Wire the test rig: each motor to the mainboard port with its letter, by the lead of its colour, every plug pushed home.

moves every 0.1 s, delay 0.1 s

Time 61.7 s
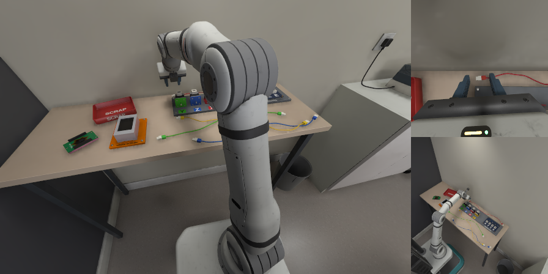C545 R464582425484583553596500529045e513524310 E490545

R500520505
R499523505
R499523504
R499521503
R500516502
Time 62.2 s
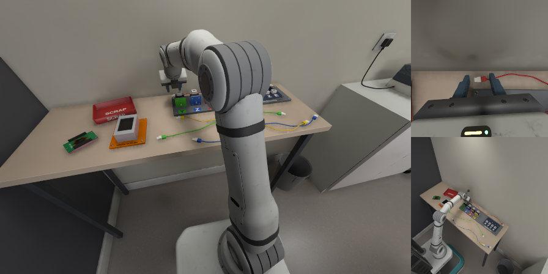C545 R463591427484583553596500529045e512525313 E490545

R501513500
R500508500
R500506500
hold
hold
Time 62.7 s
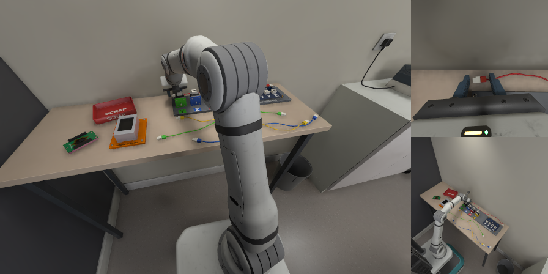C545 R463597427484583553596500529045e511526314 E490545

R500501500500500500460
R500501500500500500460
R500501500500500500460
R500501500500500500460
R500501500
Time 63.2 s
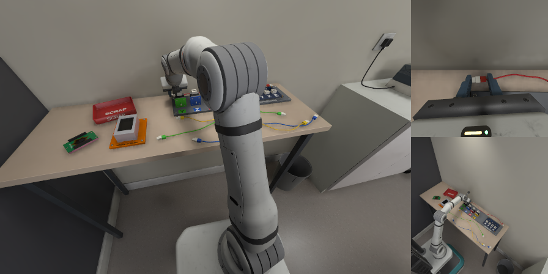C545 R463597427484583554596500529033e511526314 E490545

hold
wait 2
R500495499
R499487497
R493475492
R485470485
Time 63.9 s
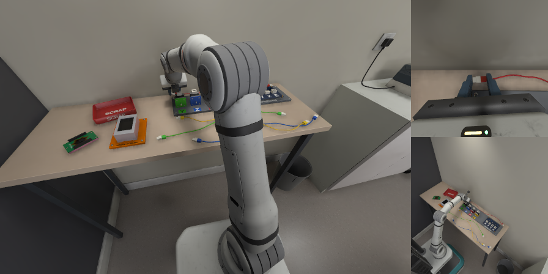C545 R463595427484583554596500529032e511526313 E490545

R472476477
R462488470
R455497467
R456501466
R460509469
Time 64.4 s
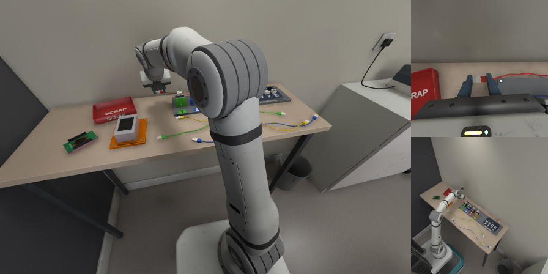C545 R449586415484583554596500529032e508524307 E490545

R466516474
R478522484
R490524492
R497520497
R499513499
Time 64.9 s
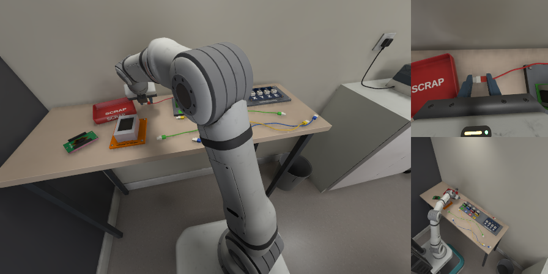C545 R434595404484583554596500529032e503524304 E490545

R500506500
hold
hold
R501502500499500500513
hold
hold
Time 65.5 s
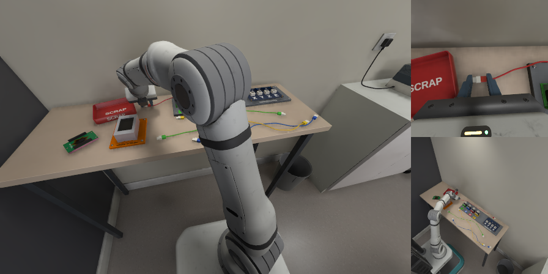C545 R434597404483583554596500529033e502525305 E490545

hold
R500499501
R500494501
R501489500
R501484500
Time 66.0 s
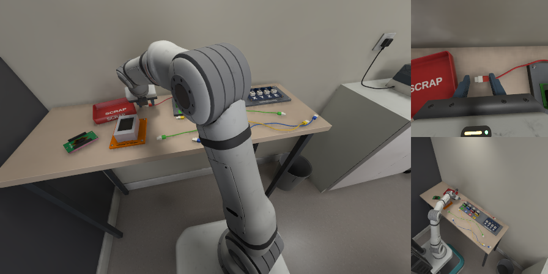C545 R434597404484583553596500529045e502525305 E490545

R500484500
R500487500
R500491500
R500495500
hold
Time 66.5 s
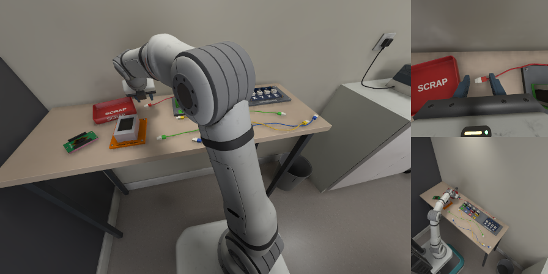C545 R434590404484583553596500529045e503524304 E490545

hold
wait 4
R500496500500500500493
R500492500
R500489499497503502500
R500489499494507503500
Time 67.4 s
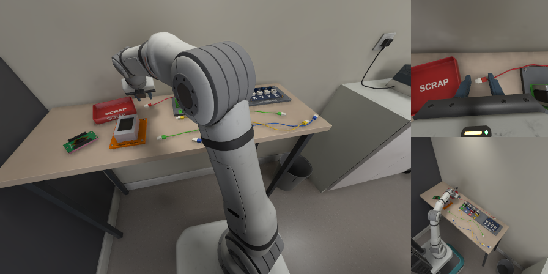C545 R434588404484583553596500529038e503524304 E490545

R500489500490511505500
R500488500488512506500
R501488500487513507500
R500488500488513507500
R500489500488514506500
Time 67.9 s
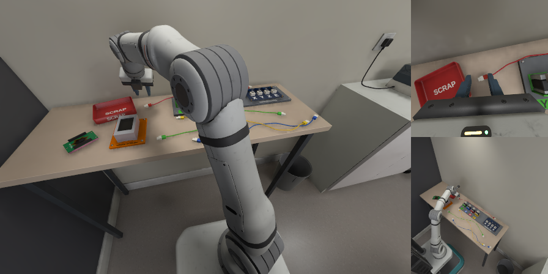C545 R434582404484589542599512511038e502526307 E490545

R500489500487514506500
R500488500487513507500
R500488500487513507500
R501488500488514506500
R500489500488514506500
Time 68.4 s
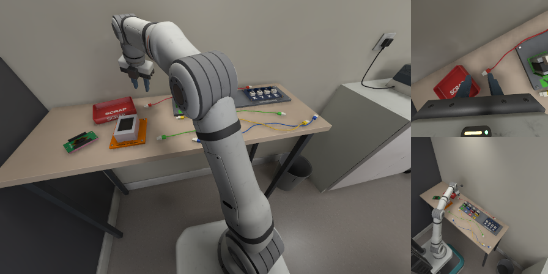C545 R434576404482595526596523484038e500530314 E490545

R501489500487513507500
R500489500487513507500
R500491500487513506500
R501494500488514506500
R501501500488514507500
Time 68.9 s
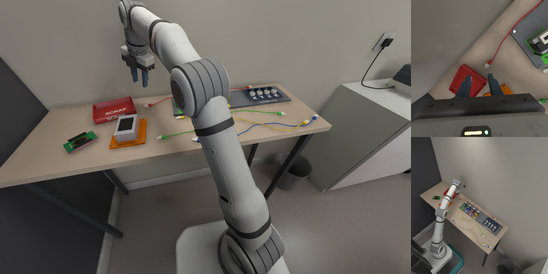C545 R434571404475596510586527456038e498535322 E490545

R500507500488514507500
R500511500487513507500
R500512500487513507500
R501512500487513507500
R501511500488513506500
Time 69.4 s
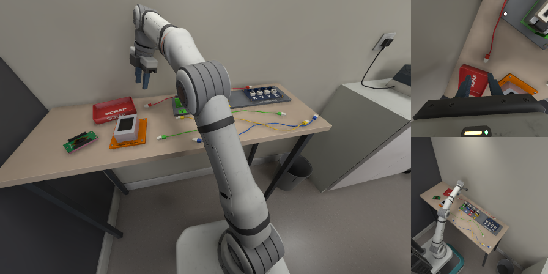C545 R434574404466594498571524434038e500537327 E490545

R500511500488514506500
R500511500487514507500
R500511500487514507500
R501512501487513507500
R501511500488513506500
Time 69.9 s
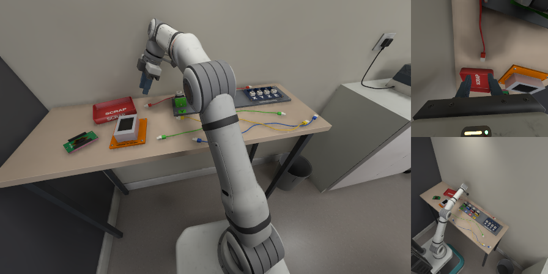C545 R434580404452586486548513413038e503537329 E490545

R501511500489513506500
R500511500491510505500
R500511500494506504500
R500510500
R500508500
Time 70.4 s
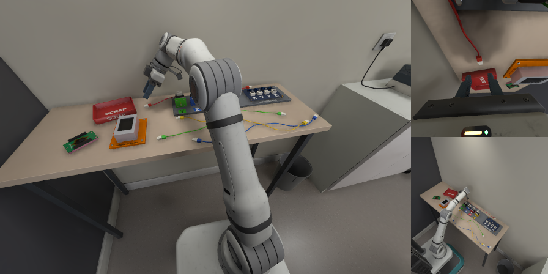C545 R435586404441578482530501405038e506537329 E490545

R500504499
hold
R500500500
hold
hold
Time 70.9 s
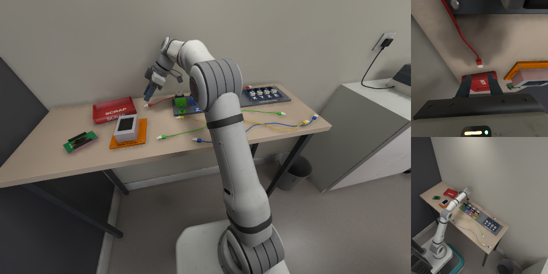C545 R435588404440578482529501404038e506537329 E490545

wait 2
R500505500499501500490
R500511500499501501500
R500516500
R500517500500501502500
R500516500
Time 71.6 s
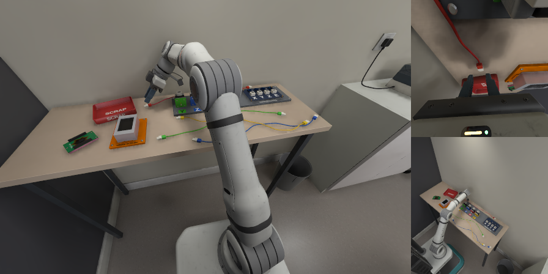C545 R434592404439577482529500404028e506537330 E490545

R501513500
R500509500
R500505500
R500502500
R500502500500499500472
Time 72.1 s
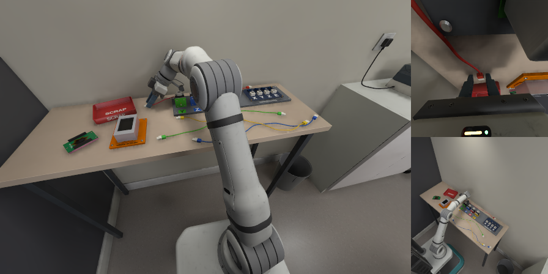C545 R434598404438577482528500404028e506537330 E490545

hold
hold
hold
hold
hold
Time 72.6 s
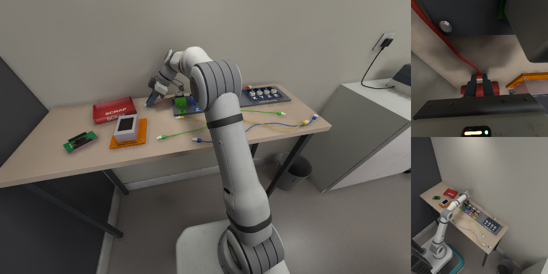C545 R435598404438576482529500404013e506538331 E490545

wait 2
R499496501
R499488501501500499500
R501478500503498498500
R503471500507495496500
R505469501511492494500
R507469502513489492500
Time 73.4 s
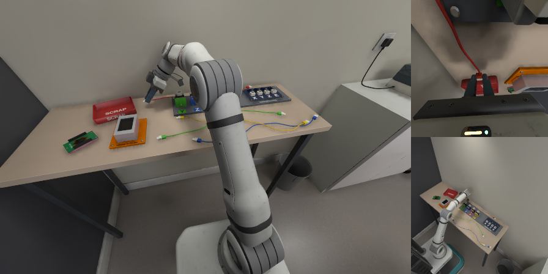C545 R435590404441579483531504405013e506537329 E490545

R510470502514488491500
R513472502515488491500
R518476502515489492500
R522480503515489492500
R526486504515488491500
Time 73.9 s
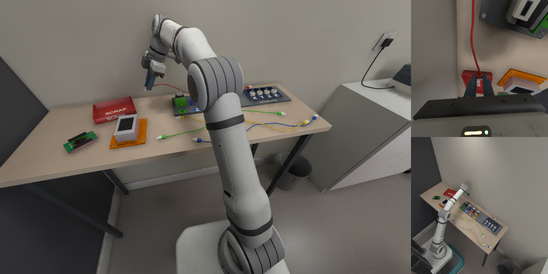C545 R441576405455589494551520416013e506534325 E490545

R527489504515488491500
R528492504515488491500
R528494504515489491500
R528495503515489491500
R528495503515489491500
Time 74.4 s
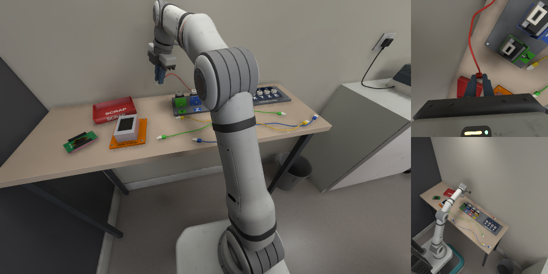C545 R454571407469595510570530436013e510528318 E490545

R528496503515488491500
R528497503515488491500
R529498503515489492500
R529498503515489492500
R529498503515489491500
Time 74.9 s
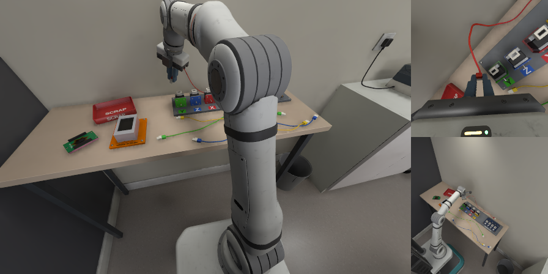C545 R469569409479593530586532460013e517522306 E490545

R528499502515488491500
R528499502515488491500
R529499502515489491500
R528499502515489491500
R528500502515489492500
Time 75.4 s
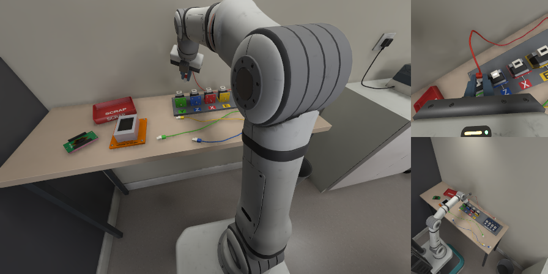C545 R483569410485585550596525487013e523517294 E490545

R529501503515489492500
R529502503515489491500
R528503503515489491500
R528505503514489492500
R526509503511491493500
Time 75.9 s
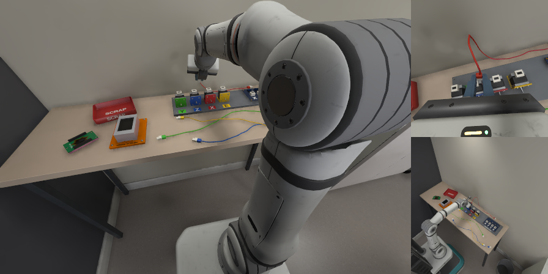C545 R497569411485572568599510511013e529515282 E490545

R522511504508494495500
R514511504505497497500
R508509503
R502505502500500500500
hold
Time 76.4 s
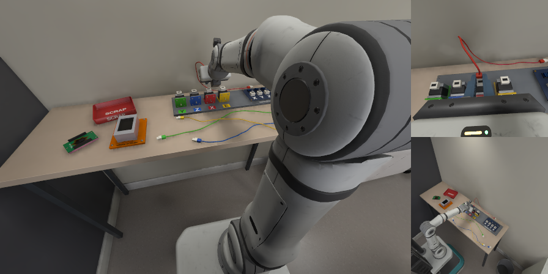C545 R506574413483564575598501522013e530515280 E490545

R500500500
hold
hold
hold
hold
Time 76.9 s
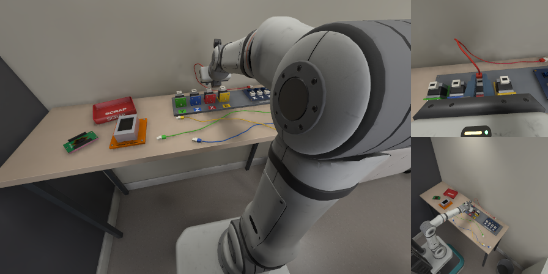C545 R507575413483565574598501521013e530515280 E490545

hold
hold
hold
hold
hold
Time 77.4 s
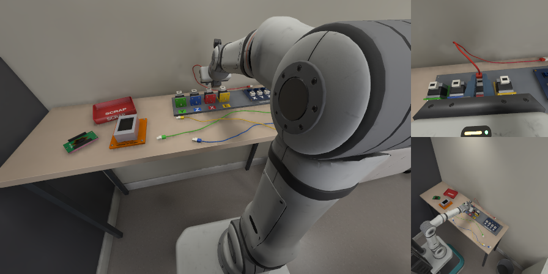C545 R507575413483565574598501521013e530515280 E490545

hold
hold
hold
hold
R500500500
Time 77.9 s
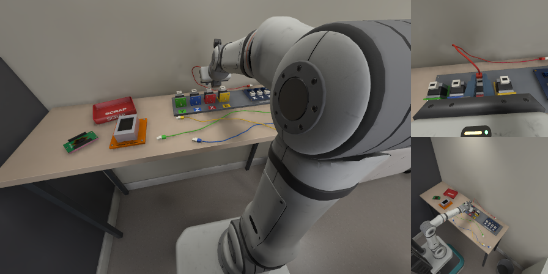C545 R507575413483565574598501521013e530515280 E490545

R500502500
R499504500
R499505500
R499505500
R500504500
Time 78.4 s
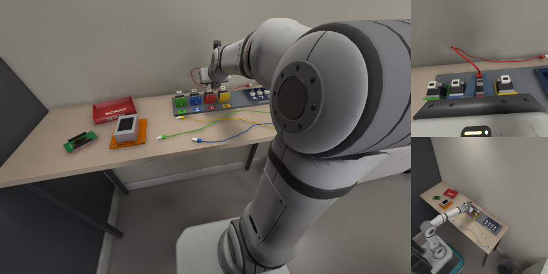C545 R506576413483565574598501521013e530515280 E490545

R500503500
R500503500
R500504500
R500505500
R500507500
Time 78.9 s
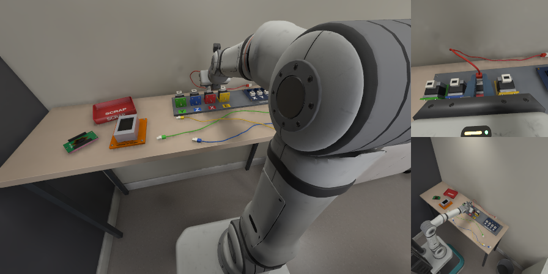C545 R506578413483565574598501521013e530515281 E490545

R500512501498500500500
R500518502497500499500
R499523503495500499500
R499524503495500499500
R499525503
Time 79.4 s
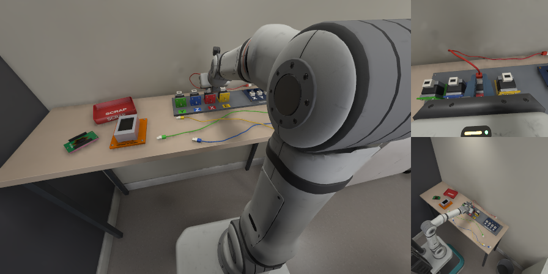C545 R506580414483564575598501521013e530515283 E490545

R499523503
R500514502496500500500
R500504500498500500500
R500502500
R500501500
